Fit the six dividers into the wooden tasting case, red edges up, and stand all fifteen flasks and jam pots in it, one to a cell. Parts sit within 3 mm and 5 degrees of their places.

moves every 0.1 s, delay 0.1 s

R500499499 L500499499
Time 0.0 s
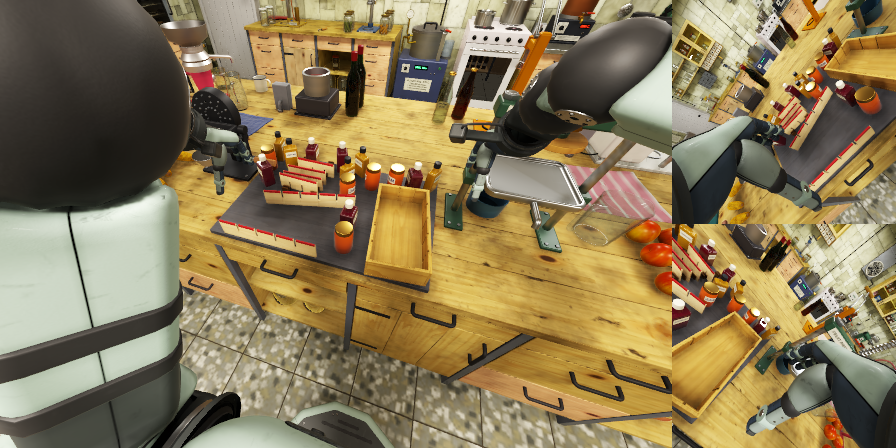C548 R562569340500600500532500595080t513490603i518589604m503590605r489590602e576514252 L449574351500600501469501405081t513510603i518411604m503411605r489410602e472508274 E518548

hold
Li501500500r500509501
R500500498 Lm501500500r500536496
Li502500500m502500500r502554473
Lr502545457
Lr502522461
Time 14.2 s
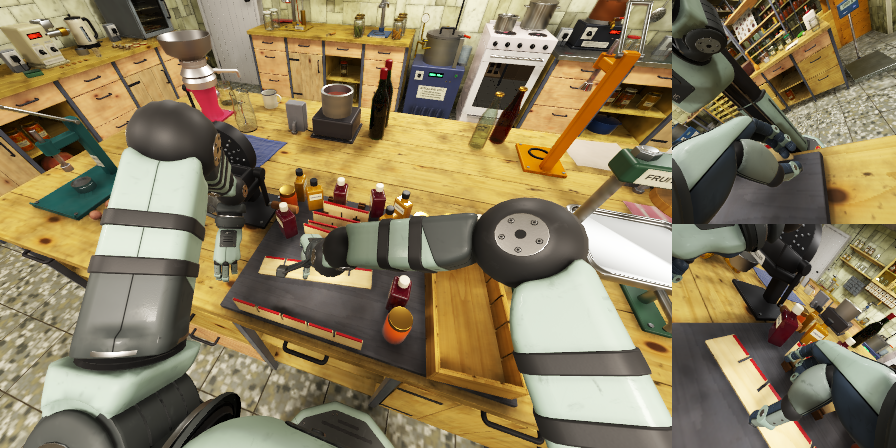C549 R482635340479598505488492599046t513499603i513580604m505536563r492534555e545549286 L430632330477596484477511597014t512474604i520448605m505448605r492466556e453538315 E518548

R523509499497511492500t500505499i500495499e500511504
R526510500497513490500t500515499i500486500m500500498r500500498e495510503
R526511500497513490500t500501499i500498499m500501500r500501500e493511503 L501499499
R524511500497512491500t497497498i499502497m500500501r500500501e494512503
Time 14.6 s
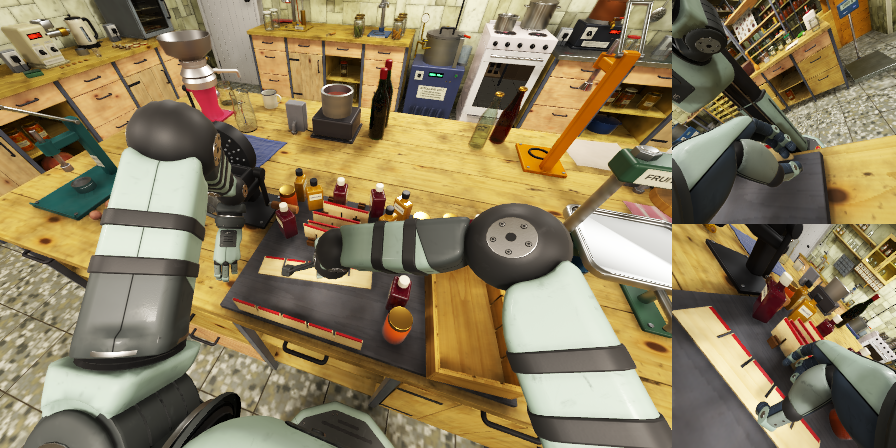C549 R494640340493600503507498600035t513507601i513572603m505537562r492534555e544553288 L430632330477596484477511597014t512474604i520448605m505448605r492466556e453538315 E518548

R521509500497510492500t498493498m500500501r500500501e494510502
R516506500498507494500t500496499e495509502
R509503499499505496500t500499500e496509502
R504501498e498505501
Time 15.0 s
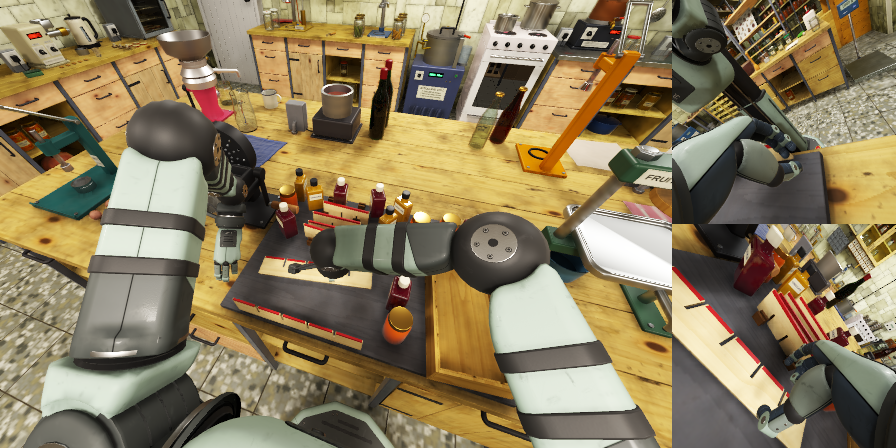C549 R499642341501600500516499599042t512502600i512577601m505537563r492534556e543557289 L430632330477596484477511597014t512474604i520448605m505448605r492466556e453538315 E518548

hold
R501499499t501500500
hold
R501501499
R500506499
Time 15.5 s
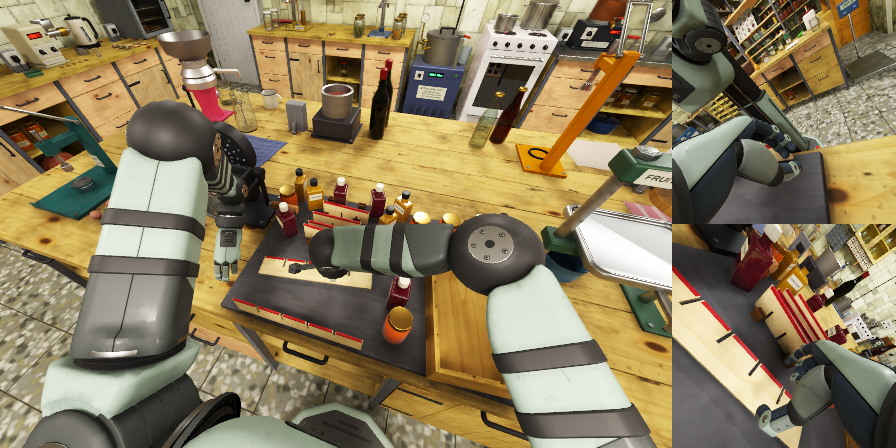C549 R500643341501600500516499599042t512502600i512577601m505537563r492534556e543557289 L430632330477596484477511597014t512474604i520448605m505448605r492466556e453538315 E518548

R500511499
R500514499e502518504
R500514498e504520504
R501513498
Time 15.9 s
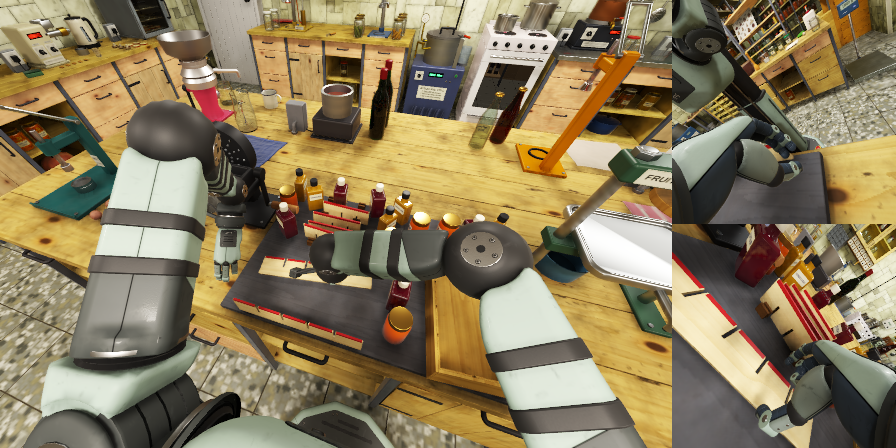C549 R500648341501600500516500599042t512502600i512577601m505537563r492534556e543563290 L431632330477596484477511597014t512474604i520448605m505448605r492466556e453538315 E518548

R501508499500500500500
R500503499
hold
hold
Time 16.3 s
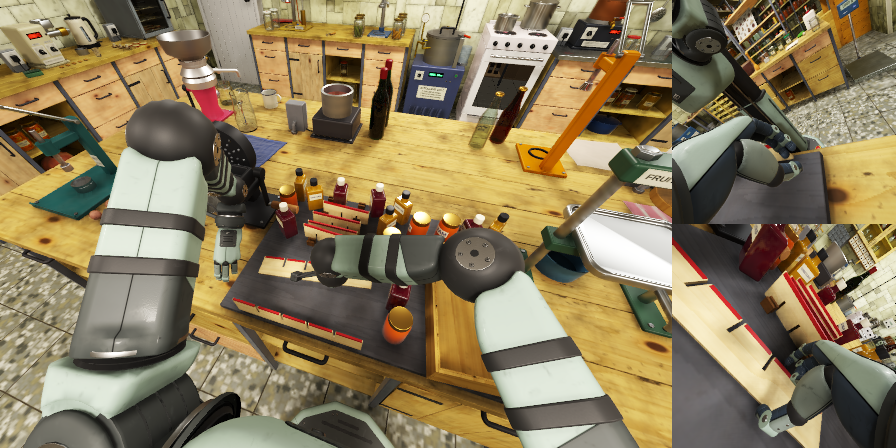C549 R500651341501600500516500599042t512502600i512577601m505537563r492534556e543565290 L431632330477596484477511597014t512474604i520448605m505448605r492466556e453538315 E518548

hold
R501500498
hold
R501500499
R501501499
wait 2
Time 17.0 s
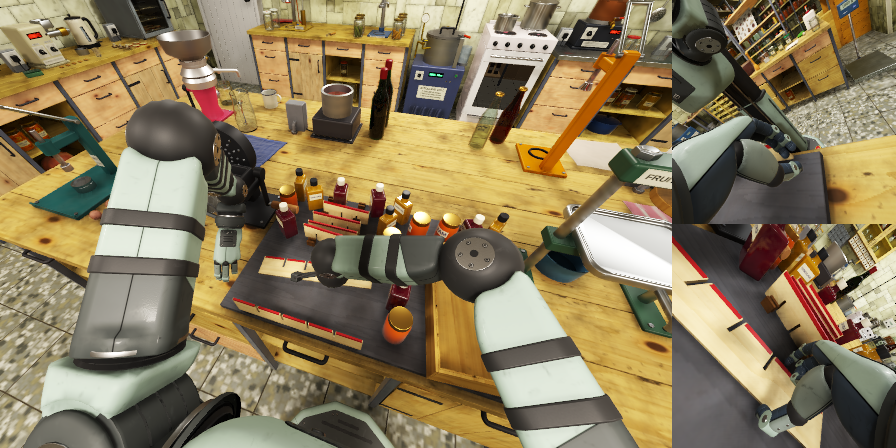C548 R500651341501600500516500599042t512502600i512577600m505537563r492534556e543565290 L431632330477596484477511597014t512474604i520448605m505448605r492466556e453538315 E518548

hold
R500502499t500503496i500497496
Rt500505494i500495494e501507501
R501502498
R501502499t500504495i500496494e504508501
R501501499t501501499i501495496e503507501
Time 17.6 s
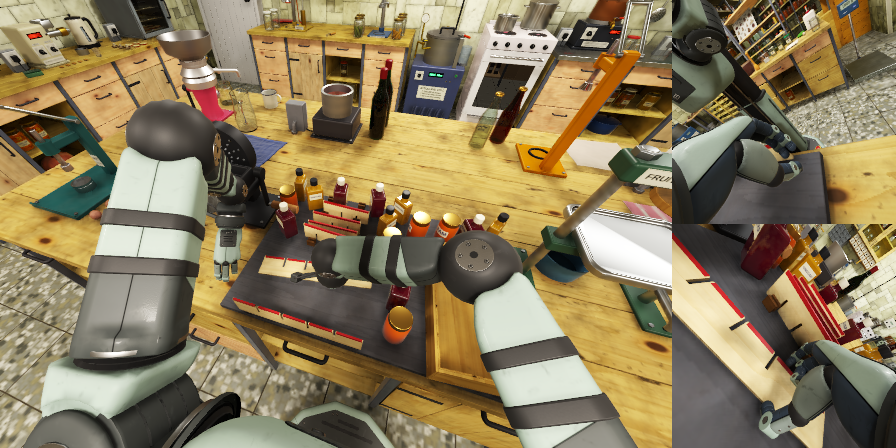C549 R500652340501600500516500599035t512506594i512572595m505537563r492534556e544567291 L430632330477596484477511597014t512474604i520448605m505448605r492466556e453538315 E518548

R501501499t500501501i500499500
R501501499t501505500i501495500m500500498r500500498
R501502498t500506499i501494499m500500497
Rr500500497
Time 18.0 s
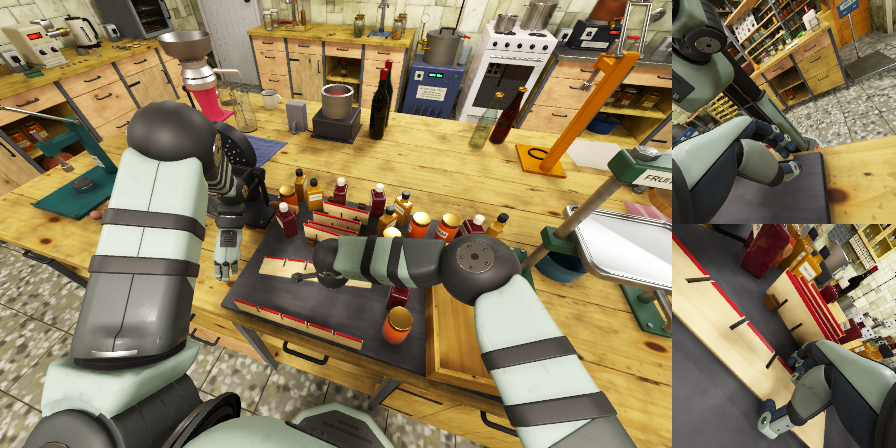C548 R500653341501600500516500599034t513507593i513571593m505537561r492534554e544568291 L430632330477596484477510597014t512474604i520448605m505448605r492466556e453538315 E518548

Rm500500497
Rm500500497r500500498
Rr500500498
Rm500500497r500500498
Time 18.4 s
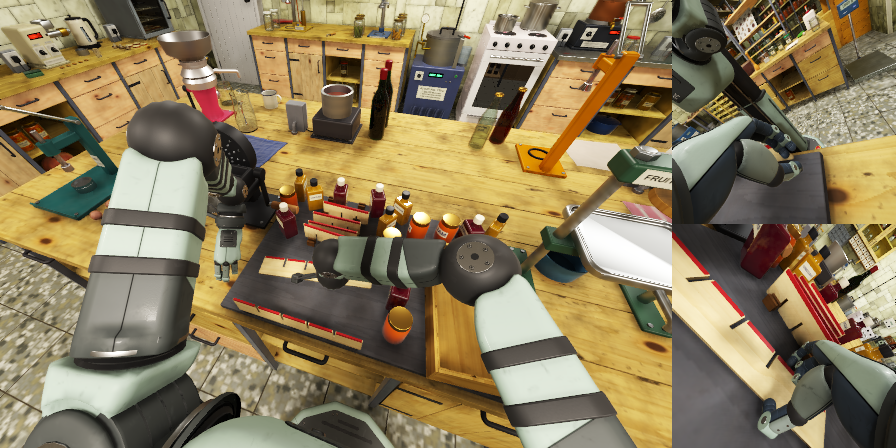C548 R500653341501600500516500599034t513507593i513571592m505537557r492534551e544569291 L430632330477596484477511597014t512474604i520448605m505448605r492466556e453538315 E518548

hold
Rm500500498r500501498
hold
R500501499
R500498499
R501494498
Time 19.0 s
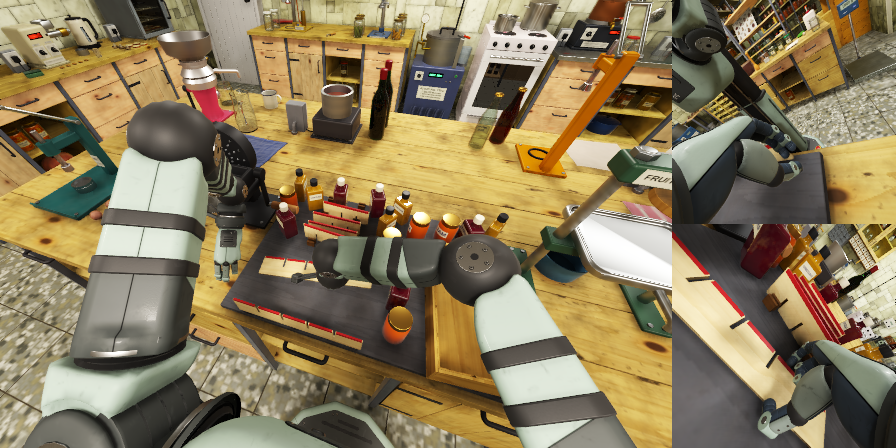C548 R500652341501600500516500599030t513510592i513568592m505537555r492535549e544568291 L430632330477596484477511597014t512474604i520448605m505448605r492466556e453538315 E518548

R501491498
R501488498t500504498i500497499m500501499r500501499
R500485498t500498499i500499500m500500507r500499506
R500488499t500500498i500496500
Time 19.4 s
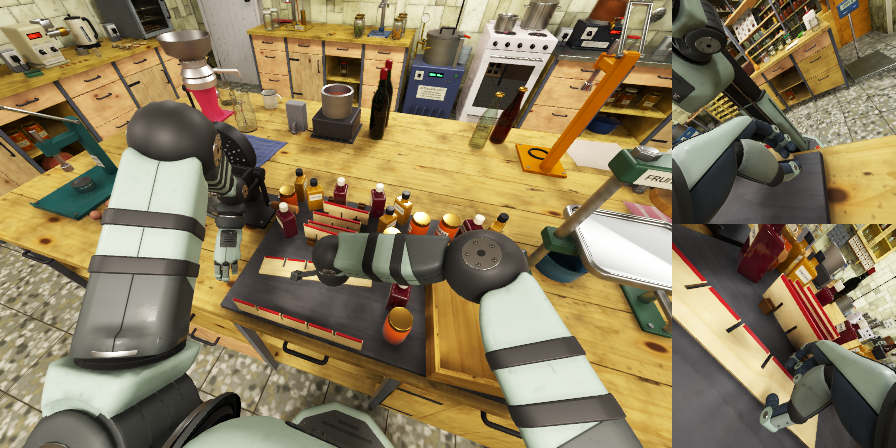C549 R500647340501600500516500599025t513512591i514564591m505537558r492534551e545565290 L430632330477596484477511597014t512474604i520448605m505448605r492466556e453538315 E518548

R501495499t501503499i500496500r500499506
Ri501495500
Ri501495500m500500501
Rt500503500i500495500
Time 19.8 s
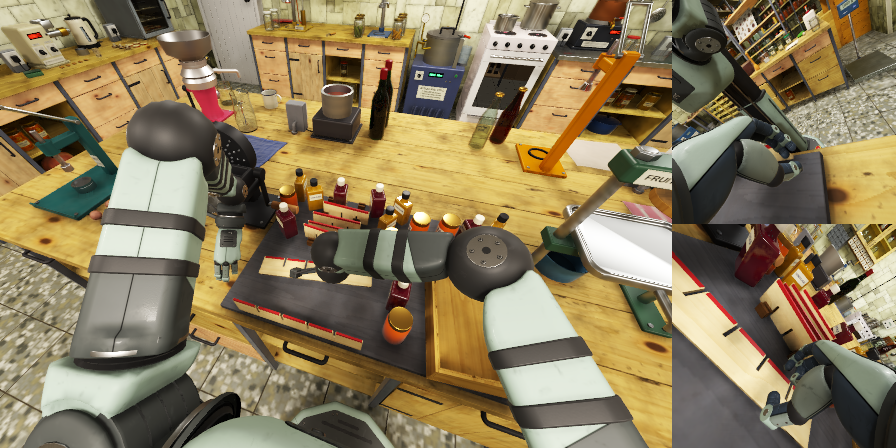C549 R500647340501600500516500599019t514516590i514558591m505537562r492534555e545564290 L430632330477596484477511597014t512474604i520448605m505448605r492466556e453538315 E518548

Rt500503500i500496500
Rt500503500i500496500
Rt501504500i501496500
Rt501504500i501495500
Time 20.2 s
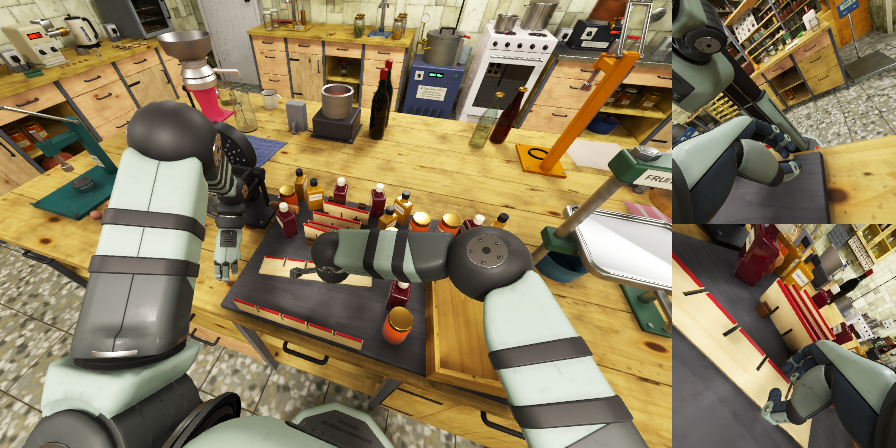C549 R500647340501600500516500599012t514520590i515554591m505536562r492534555e545564290 L430632330477596484477511597014t512474604i520448605m505448605r492466556e453538315 E518548

Rt501504500i501495500
Rt500504500i500496500
Rt500504500i500496500
Rt500504500i500495500
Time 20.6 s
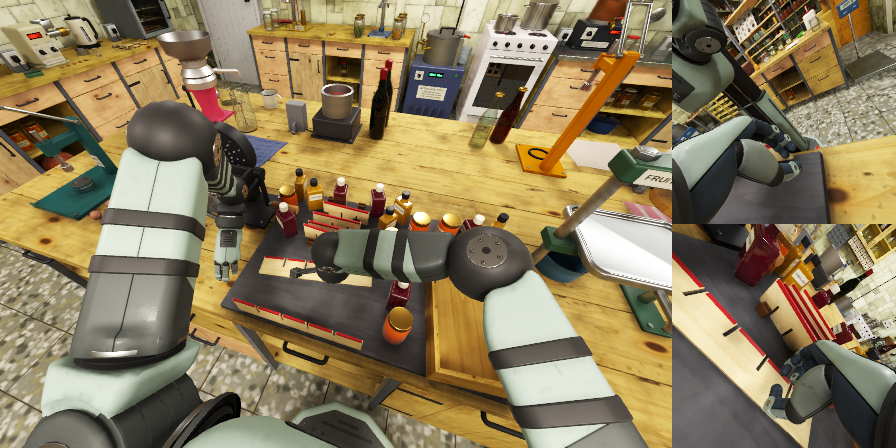C549 R500647340501600500516500599006t514524590i515549591m505536562r492534555e545564290 L430632330477596484477511597014t512474604i520448605m505448605r492466556e453538315 E518548

Rt500504500
Rt500504500i501495500
Ri501496500
Rt500504500
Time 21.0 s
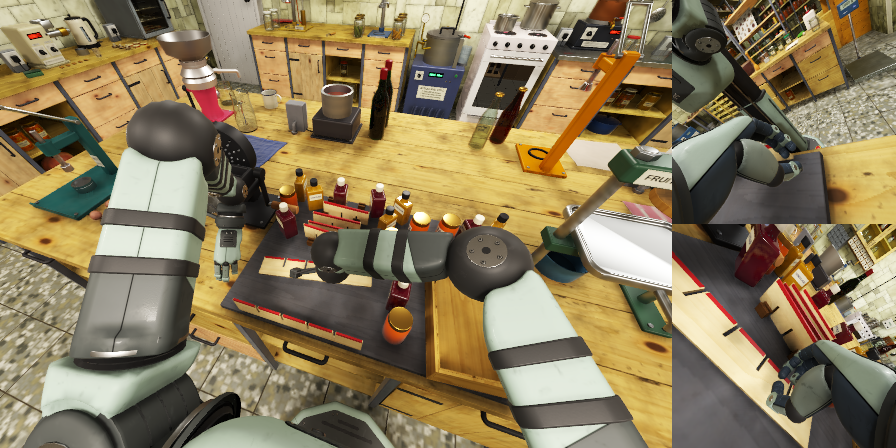C549 R500647340501600500516500599000t515529591i516544592m505536562r492534555e545564290 L430632330477596484477511597014t512474604i520448605m505448605r492466556e453538315 E518548

Ri500499501
Rt500498505i498508508m500500506
Rt500483513i498524514m499505523
Rt500467514i501535513m498527539
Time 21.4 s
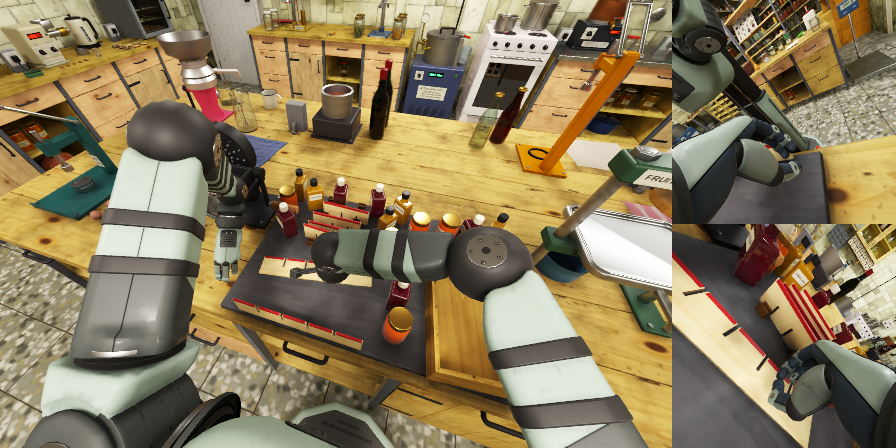C549 R500647340501600500516500599013t515522600i514558604m505537577r492534555e545564290 L430632330477596484477511597014t512474604i520448605m505448605r492466556e453538315 E518548

Rt497465508i504533506m499544536
Rt499477501i505523498m501542520
Rt499488498i504512497m502526505
Rt500494499m502516500
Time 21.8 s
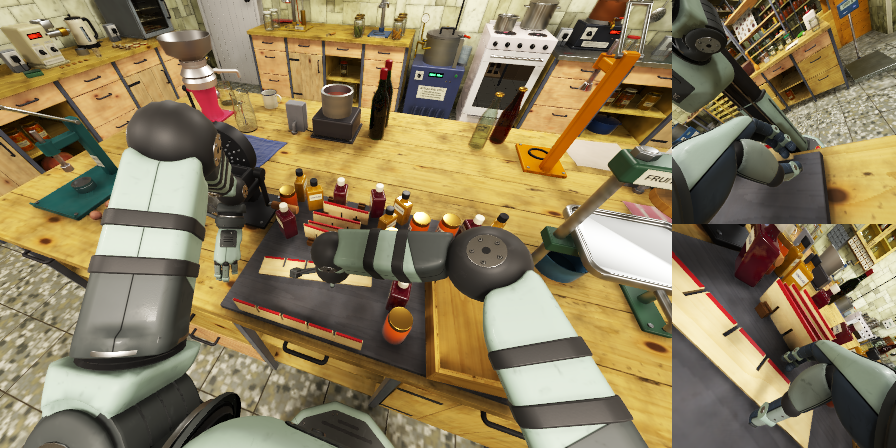C549 R500647340501600500516500599076t513493604i519584606m505580606r492534555e545564290 L430632330477596484477511597014t512474604i520448605m505448605r492466556e453538315 E518548

hold
hold
R495499500t500506501i500496501m500496500
R489499501501499500500t500508501m500496500
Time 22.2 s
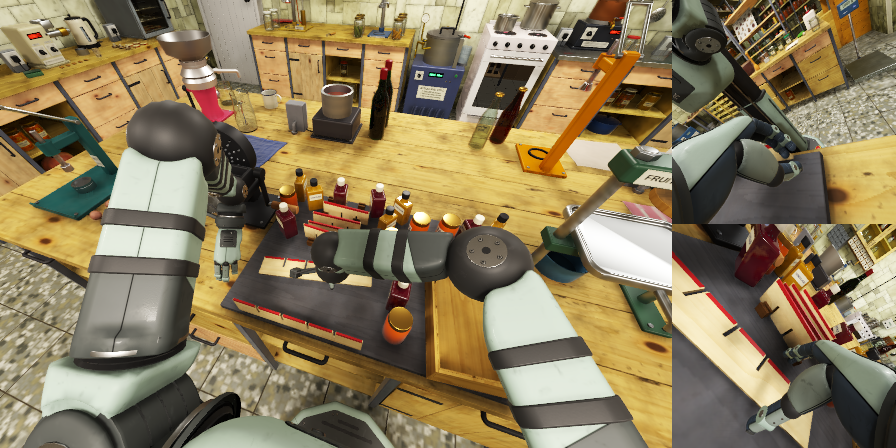C549 R499647341501600500516500599080t513491604i520588605m506588606r492534555e544564290 L430632330477596484477511597014t512474604i520448605m505448605r492466556e453538315 E518548

R486500501i500495501
R486500502501499500500i500495500m500496499
R485499502502499500500
R486500502t500501500i500501500m500501500e491516500
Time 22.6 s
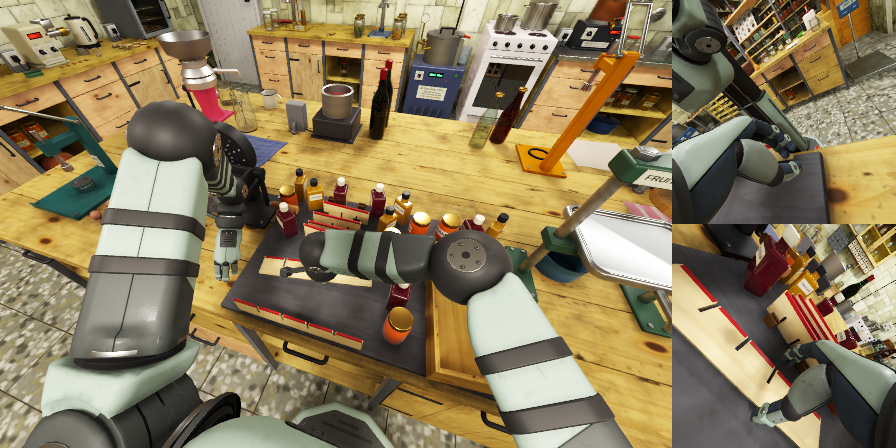C549 R492647342501600502515498599071t513498604i520581606m506582605r492534555e538566290 L431632330477596484477511597014t512474604i520448605m505448605r492466556e453538315 E518548

R491502501t499500500i500500499m500498500e497521502
R496505499i500499500e499516501
R499506499t500499500e498510501
R500506498e500509500
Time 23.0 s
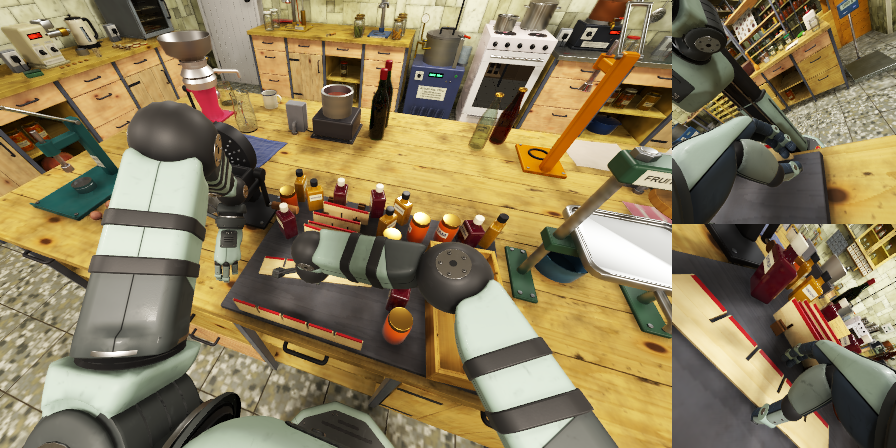C549 R489649343502600502514498599070t512498604i520581605m506581605r492534555e537572290 L431632330477596484477511597014t512474604i520448605m505448605r492466556e453538315 E518548

R501503499e500506501
R501501499e499502500
hold
hold
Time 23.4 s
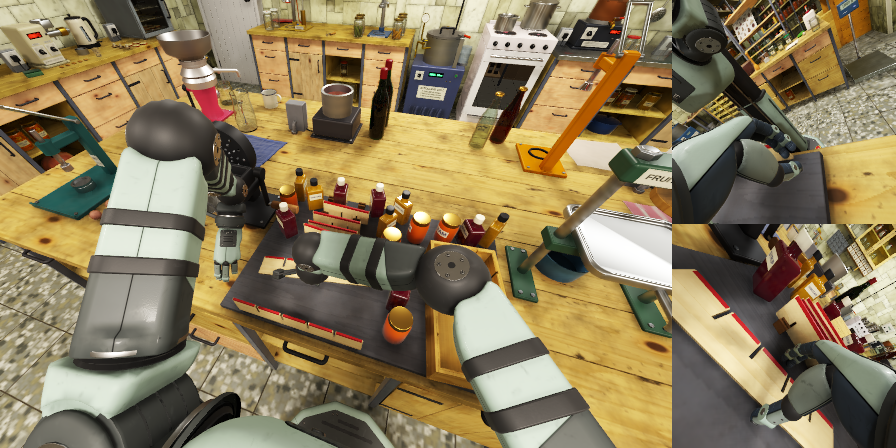C549 R489650343502600502514497599070t513497604i520580605m506581605r492534555e537573290 L431632330477596484477511597014t512474604i520448605m505448605r492466556e453538315 E518548

hold
hold
R501500498
hold
R501501499
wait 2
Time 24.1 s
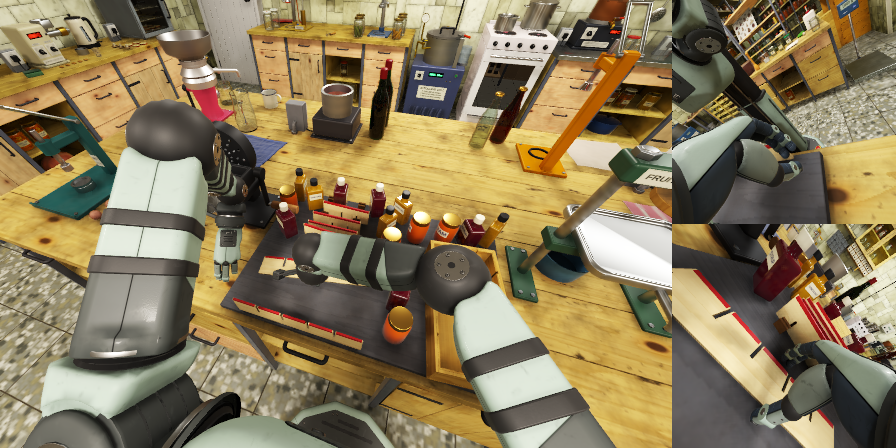C548 R489650343501600502514498599070t512497604i520580605m506581605r492534555e537573290 L431632330477596484477511597014t512474604i520448605m505448605r492466556e453538315 E518548

R500501498t500501500
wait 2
R500501499500499500500t500504500i500497500m500496500
R500501499499499500500t500506500i500496500m500494500
Ri500496500
Rt500507501i500496500m500494501
